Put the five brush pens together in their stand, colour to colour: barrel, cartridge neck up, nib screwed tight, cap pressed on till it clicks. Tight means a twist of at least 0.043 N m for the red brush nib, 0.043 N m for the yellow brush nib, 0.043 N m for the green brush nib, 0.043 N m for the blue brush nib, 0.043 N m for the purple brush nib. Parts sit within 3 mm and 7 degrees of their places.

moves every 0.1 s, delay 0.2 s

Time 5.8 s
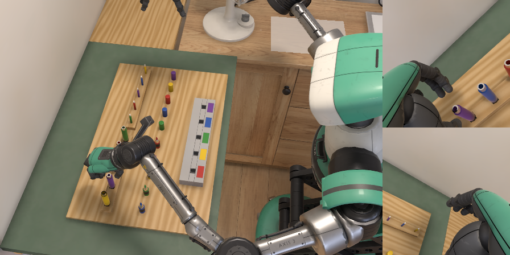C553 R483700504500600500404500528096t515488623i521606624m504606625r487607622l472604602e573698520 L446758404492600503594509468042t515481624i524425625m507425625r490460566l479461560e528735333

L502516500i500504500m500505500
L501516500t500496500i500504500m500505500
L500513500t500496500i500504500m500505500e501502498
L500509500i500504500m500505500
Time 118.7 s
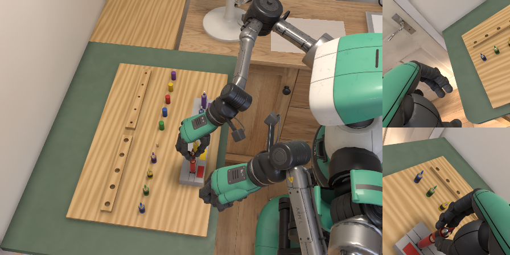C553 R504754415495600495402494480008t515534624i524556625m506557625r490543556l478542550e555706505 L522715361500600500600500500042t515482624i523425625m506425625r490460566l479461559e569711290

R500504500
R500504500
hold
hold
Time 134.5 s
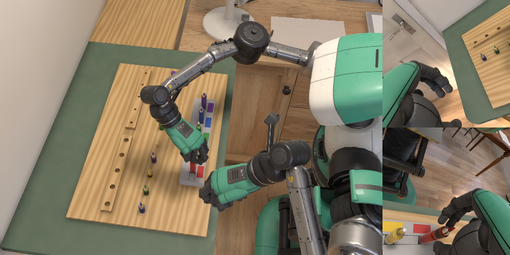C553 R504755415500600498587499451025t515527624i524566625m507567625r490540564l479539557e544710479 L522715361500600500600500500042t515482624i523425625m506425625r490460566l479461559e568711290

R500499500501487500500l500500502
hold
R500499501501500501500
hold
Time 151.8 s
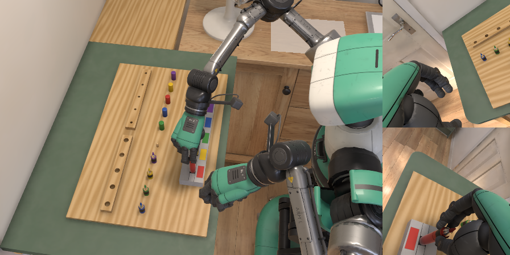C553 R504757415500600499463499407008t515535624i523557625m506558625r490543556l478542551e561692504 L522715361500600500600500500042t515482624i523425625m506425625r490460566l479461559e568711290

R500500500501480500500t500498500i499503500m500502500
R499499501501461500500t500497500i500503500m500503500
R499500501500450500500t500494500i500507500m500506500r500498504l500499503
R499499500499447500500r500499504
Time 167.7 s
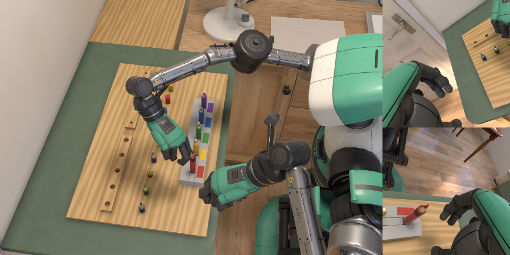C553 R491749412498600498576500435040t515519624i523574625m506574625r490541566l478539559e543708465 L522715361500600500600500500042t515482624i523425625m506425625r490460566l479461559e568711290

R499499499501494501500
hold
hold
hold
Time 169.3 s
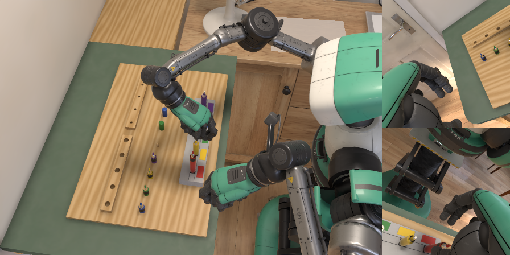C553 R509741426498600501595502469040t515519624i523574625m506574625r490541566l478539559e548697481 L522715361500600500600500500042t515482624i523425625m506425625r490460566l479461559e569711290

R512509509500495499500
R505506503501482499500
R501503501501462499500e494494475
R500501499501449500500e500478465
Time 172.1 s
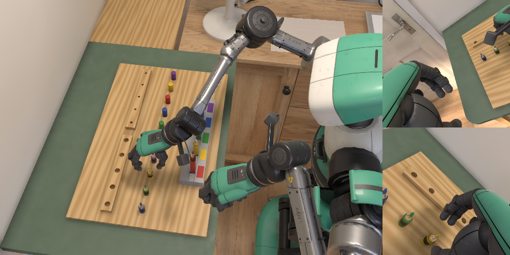C553 R473767413491600501400491497040t515519624i523574625m506574625r490541566l478539559e548699482 L522715361500600500600500500042t515482624i523425625m506425625r490460566l479461559e568711290

hold
R500507502t500505500i500496500m500496500
R499513502e499501497
R499517502t500505500i500496500m500496500e498503498
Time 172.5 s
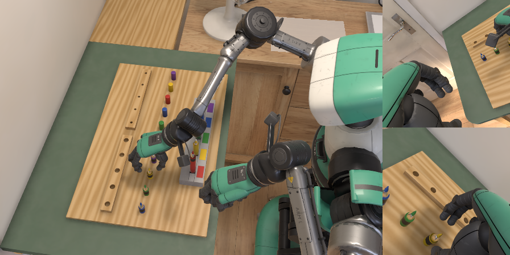C553 R473768413491600500400491497040t515519624i523574625m506574625r490541566l478539559e548700483 L522715361500600500600500500042t515482624i523425625m506425625r490460566l479461559e568711290

R499516501t500504500i500496500m500496500e497507498
R500514500t500504500i500496500m500496500
R501510500t500504500i500496500m500496500
R501505500t500504500i500496500m500496500
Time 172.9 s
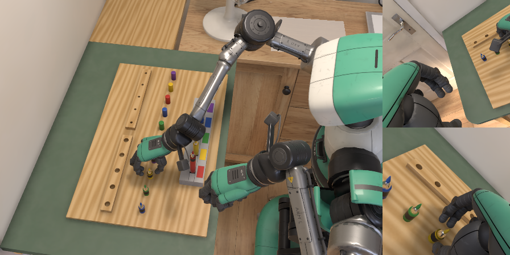C553 R472775414491600500400491497029t515525624i523569625m506569625r490541566l478539559e547701482 L522715361500600500600500500042t515482624i523425625m506425625r490460566l479461559e568711290

Rt500504500i500496500m500496500
Rt500504500i500496500m500496500
Rt500504500i500496500m500496500
Rt500504500i500496500m500496500
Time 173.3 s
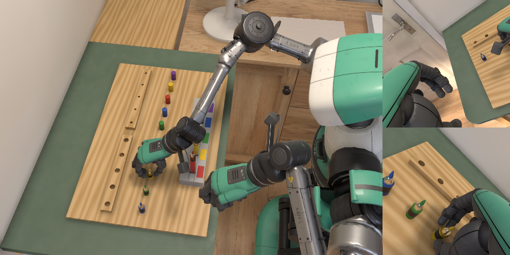C553 R472777413491600500400491497019t515530624i523564625m506564625r490541566l478539559e546703482 L522715361500600500600500500042t515482624i523425625m506425625r490460566l479461559e568711290

Rt500504500i500496500m500496500
R500495500t500505500i500496500m500496500
R501489501t499500500i500501500m500496500
R504478502t500502499i500499499m500501500
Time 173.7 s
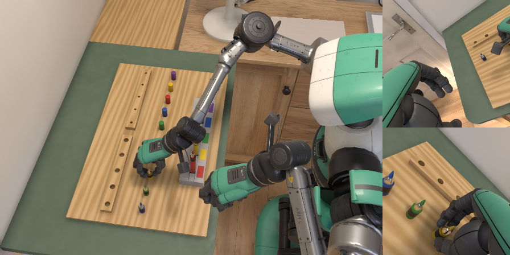C553 R472777413491600500400491497012t515533625i524560625m506559625r490541566l478539559e546703482 L522715361500600500600500500042t515482624i523425625m506425625r490460566l479461559e568711290

R509470504500499500500t500506498i500497499m500499499r500500499
R519465508500497500500t501511497i499495499m500498499r500500497l501500498
R529466514501495500500t500508498i499496499m500497499
R537468518500494500500t501508498i499495499m500496499r500500497l501500497
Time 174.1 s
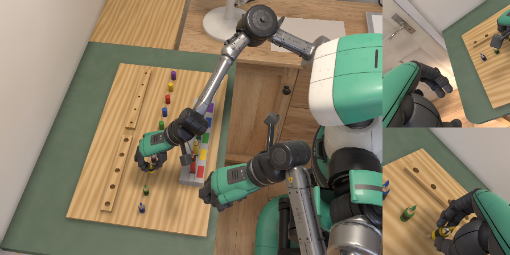C553 R475767415491600500401491497011t515534624i524560625m506559625r490541566l478539559e548699484 L522715361500600500600500500042t515482624i523425625m506425625r490460566l479461559e568711290

R540472520500494499500t501508497i499494498m500496498r500500497
R542476521500494499500t501510497m500495498l500500498e529485534
R542479520501494499500t501511497i499494498r500500497l500500498e531487533
R540483519500494499500r500500497l500500498e529493530
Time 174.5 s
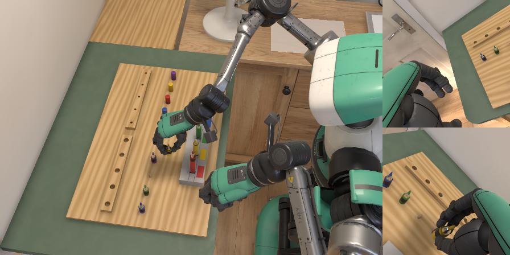C553 R489755422490600499401490489009t516535624i524559625m506558625r490540562l479540556e557692497 L522715361500600500600500500042t515482624i523425625m506425625r490460566l479461559e568711290

R534489516500495499500l500501498
R522496511500497499500r500501497l500501498
R512502506501498499500
R505503502l500501498
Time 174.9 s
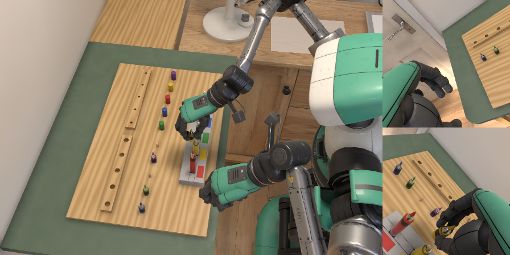C553 R504749429490600499402490482008t516535624i524559625m506558625r491540559l479540554e569688509 L522715361500600500600500500042t515482624i523425625m506425625r490460566l479461559e568711290

Rr499501498
hold
hold
R501501501499500499500
R501503502498500499500
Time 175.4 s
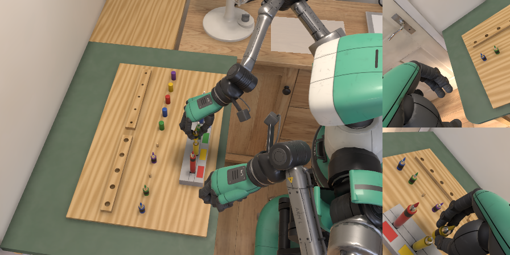C553 R506750430491600499402491480008t516535624i524559625m506558625r490542556l478541551e571689512 L522715361500600500600500500042t515482624i523425625m506425625r490460566l479461559e568711290

R501506502
R500508501499500500500
R500508500
R500507500
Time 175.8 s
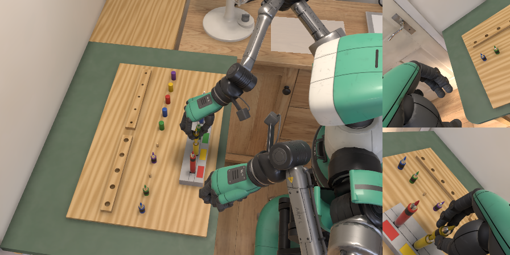C553 R507751430492600498402492481008t516535624i524559625m506558625r490542556l478541551e571690513 L522715361500600500600500500042t515482624i523425625m506425625r490460566l479461559e568711290

R500505500
hold
hold
hold
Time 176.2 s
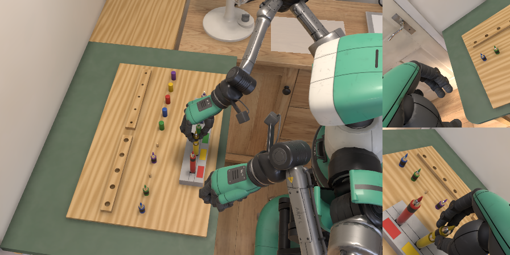C553 R507754430492600497402492481008t516535624i524559625m506558625r490542556l478541551e570691513 L522715361500600500600500500042t515482624i523425625m506425625r490460566l479461559e568711290

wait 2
R501501500
R501502500
R500504500
R500504500
hold
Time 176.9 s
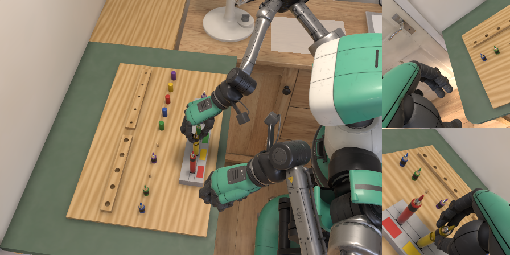C553 R507755430492600497402492481008t516535624i524559625m506558625r490542556l478541551e570691513 L522715361500600500600500500042t515482624i523425625m506425625r490460566l479461559e568711290

hold
hold
R500501500500523500500
R500501499500545500500e480476456
R500500496501557500500
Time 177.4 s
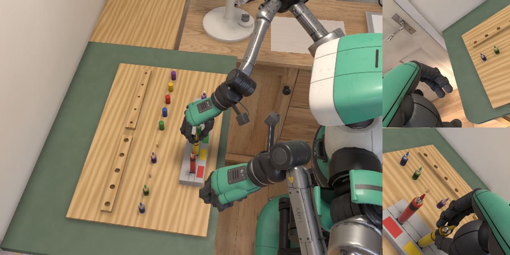C553 R507756430492600497402492481008t516535624i524559625m506558625r490542556l478541551e570691513 L522715361500600500600500500042t515482624i523425625m506425625r490460566l479461559e568711290

R500500496502559500500
R500500497502559500500
R500500498502559501500
R500500498501559501500
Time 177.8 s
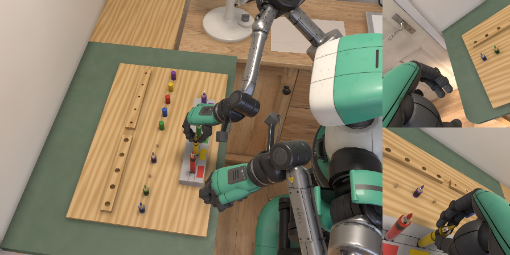C553 R507755430492600503413492548008t516535624i524559625m506558625r490542556l478541551e561684493 L522715361500600500600500500042t515482624i523425625m506425625r490460566l479461559e568711290

R499499498501558501500e483513452
R498499499501558501500
R498499499502558501500e489517462
R499501500502558501500e496510462
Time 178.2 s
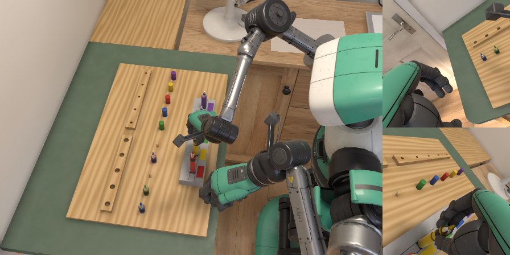C553 R506755430496599509476490597008t516535624i524559625m506558625r490542556l478541551e552687472 L522715361500600500600500500042t515482624i523425625m506425625r490460566l479461559e568711290

R499501500502557501500e503502458
R499500501501557502500e506499461
R499500501500557503500e503503473
R499499501500558504500
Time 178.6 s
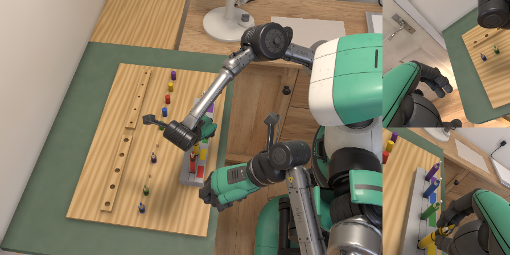C553 R506755430503599513555487583008t516535624i524559625m506558625r490542556l478541551e550691456 L522715361500600500600500500042t515482624i523425625m506425625r490460566l479461559e568711290

R498500501500558503500e489511525
R498500503500558502500e489509549
R499500504500558502500e494505564
R501500504500558503500e501501573
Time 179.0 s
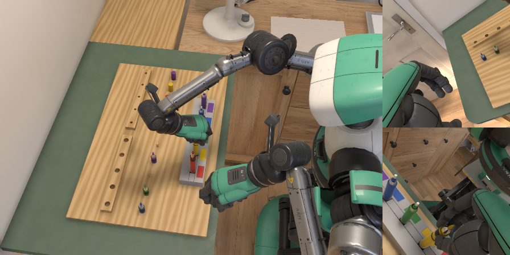C553 R506755429507599510598492517008t516535624i524559625m506558625r490542556l478541551e549693453 L522715361500600500600500500042t515482624i523425625m506425625r490460566l479461559e568711290

R501500503500558503500e511499575
R502500502500558504500e521493571
R502500501500558504500e530488564
R502499501500558505500e537483556
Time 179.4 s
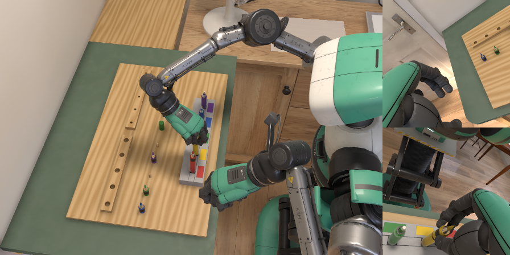C553 R505756431508600505580496440008t516535624i524559625m506558625r490542556l478541551e549694480 L522715361500600500600500500042t515482624i523425625m506425625r490460566l479461559e568711290

R503500501501558505500e539485548
R503500501501558506500e540486540
R503500500500553506500e538477522
R503500499499534505500
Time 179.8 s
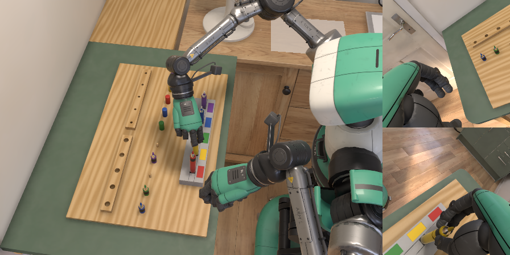C553 R506756431505600502510501401008t516535624i524559625m506558625r490542556l478541551e562688502 L522715361500600500600500500042t515482624i523425625m506425625r490460566l479461559e568711290

Rt500510497i499494498r500501500
R501500499500502501500
hold
hold
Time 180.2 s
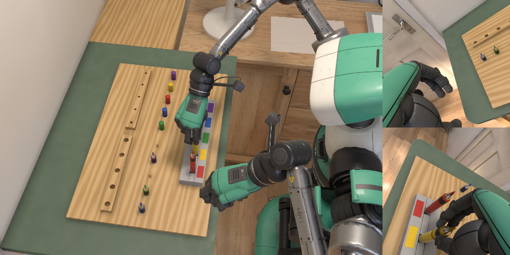C553 R506756431500600500460500408008t516535624i524559625m506558625r490542556l478541551e573681506 L522715361500600500600500500042t515482624i523425625m506425625r490460566l479461559e568711290

hold
R501500499500502500500t500506498i499496499m500497499
R500500499500503500500t500502500i500499500m500499500
R500500500500503500500t500499500i500501500m500501500
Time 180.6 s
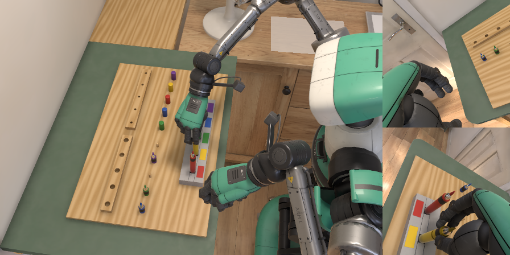C553 R506756431500600500460500408008t516535624i524559625m506558625r490543556l478541551e573681506 L522715361500600500600500500042t515482624i523425625m506425625r490460566l479461559e568711290

R500500500500498500500t500499500i500502500m500502500
R500500500501478500500t500498500i500502500m500502500
R499500500501457500500t500498500i500503500m500503500
R498500501500446500500t500493500i500507500m500507500r500499502l500499502
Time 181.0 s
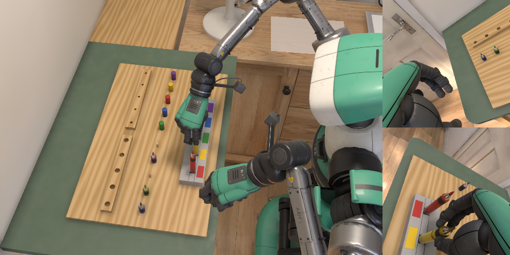C553 R506756431500600500458500409011t516534625i525560625m506559625r490543556l478541551e573680506 L522715361500600500600500500042t515482624i523425625m506425625r490460566l479461559e568711290

R498499500499443500500i500505500m500506500r500499504l500499504
R499499499500443500500i499504500l500499503
R500499498500443499500r500499506l501499505
R500499498501443499500r500499505
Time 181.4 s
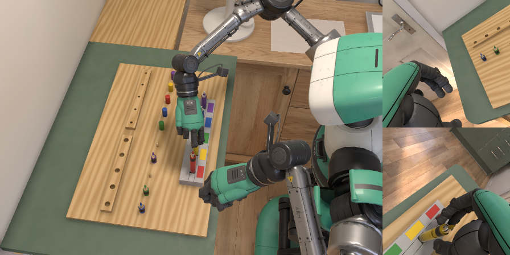C553 R506756431499600501524501403022t515528625i524566625m506565625r490542558l478541553e560695505 L522715361500600500600500500042t515482624i523425625m506425625r490460566l479461559e568711290

R500499498501443500500r500499505l501499504e476511451
R500499498501443500500r500500502
R501499498501443500500r500500502
R501499497501443500500r500500501e496492457
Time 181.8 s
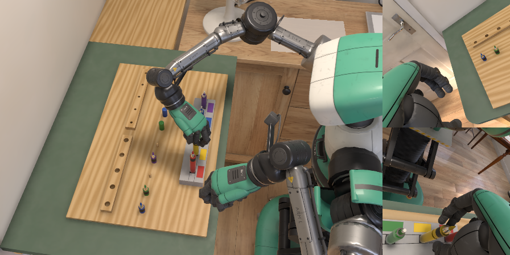C553 R506756431499600500587501450025t515526625i524567625m506566625r490540564l479539558e548702488 L522715361500600500600500500042t515482624i523425625m506425625r490460566l479461559e568711290

R502500497501443501500e503477458
R501499498501443501500e509471465
R501499500502443501500
R501499500501443501500
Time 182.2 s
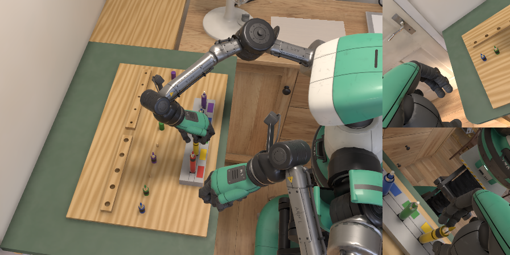C553 R506756430500600499596500528026t515526625i524567625m506566625r490540566l479539559e546700471 L522715361500600500600500500042t515482624i523425625m506425625r490460566l479461559e568711290

R502500500501442501500
R501499500501443500500
R501499500501443500500e512481517
R501500500500443500500
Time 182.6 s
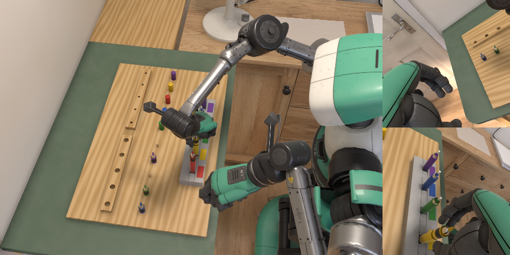C553 R506756430500600500546500589026t515526625i524567625m506566625r490540566l479539559e549692467 L522715361500600500600500500042t515482624i523425625m506425625r490460566l479461559e568711290

R502500500500443500500
R502500501500444500500
R501500501500444500500
R501500502500444500500
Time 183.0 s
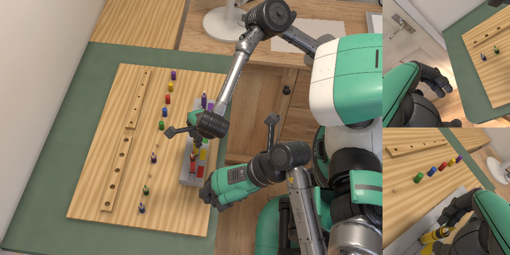C553 R506756429500600501468499595026t515526625i524567625m506566625r490540566l479539559e554685477 L522715361500600500600500500042t515482624i523425625m506425625r490460566l479461559e568711290

R501500502500444500500
R501500502500444500500
R500500502500443500500
R499500502500444500500e521523545
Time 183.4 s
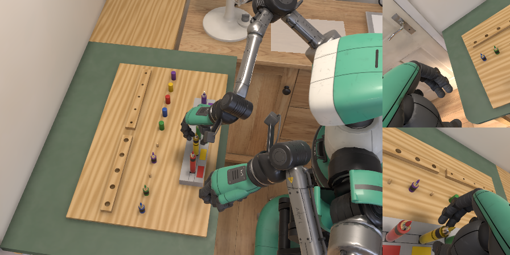C553 R507756430500600501410500543026t515526625i524567625m506566625r490540566l479539559e561686496 L522715361500600500600500500042t515482624i523425625m506425625r490460566l479461559e568711290

R499500502499448500500
R499500501499466500500
R498500501499486500500
hold
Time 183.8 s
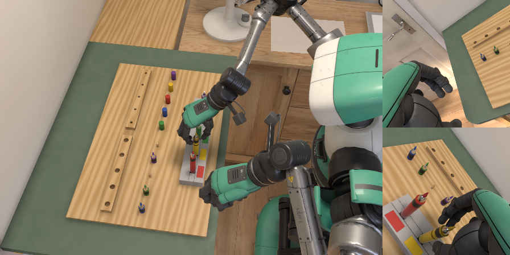C553 R507756430500600502406500467026t515526625i524567625m506566625r490540566l479539559e568695513 L522715361500600500600500500042t515482624i523425625m506425625r490460566l479461559e568711290

hold
R500499499500498500500t500504500i500498500m500498500
R500498499500497500500t500506500i500495500m500495500
R500498499t500506500
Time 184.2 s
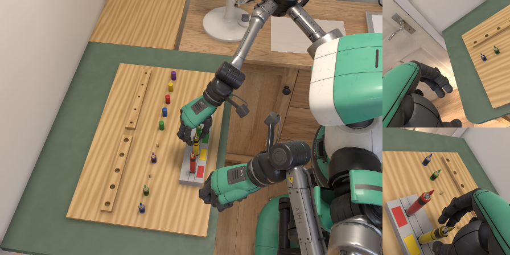C553 R506756430499600501411500455026t515526625i524567625m506566625r490540566l479539559e569697516 L522715361500600500600500500042t515482624i523425625m506425625r490460566l479461559e568711290

Rt500506500i500495500m500495500
Rt499505500i500495500m500495500
R501500500500499500500t499505500i500495500m500495500
Rt500501500i500495500m500495500
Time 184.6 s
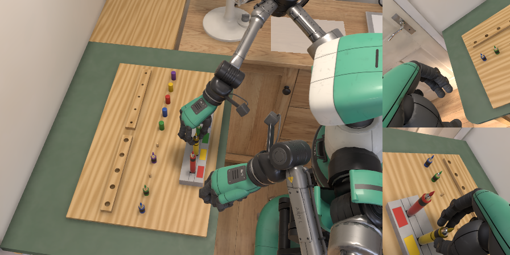C553 R506756430499600501412500453014t516533625i524562625m506562625r490540566l479539559e569697516 L522715361500600500600500500042t515482624i523425625m506425625r490460566l479461559e568711290

R500500500500503500500t500505498i500499499m500499499
R500500499500521499500t501510496i499498498m500498498r500500498l500500499
R501501499500541499500t501515495i499497498m500497497r500500497l500500497e490477475
R501500499500553500500i499495499m499495498l501500497
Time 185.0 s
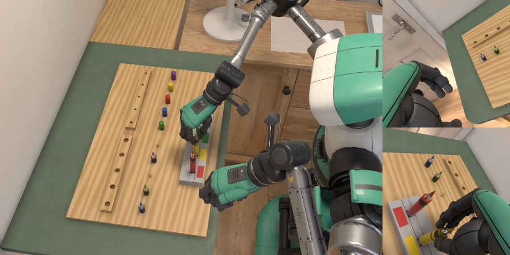C553 R507755430499600501412500453010t515533625i524558626m506558626r490540566l479539559e569697516 L522715361500600500600500500042t515482624i523425625m506425625r490460566l479461559e568711290

R500499499500556501500t501511497i499494499m499494498r500500497
R499499499500557501500i499494498r500500497l501501498e479480449
R499499499501557500500t502510497l501500498
R500499500501557500500r500500497l500500498
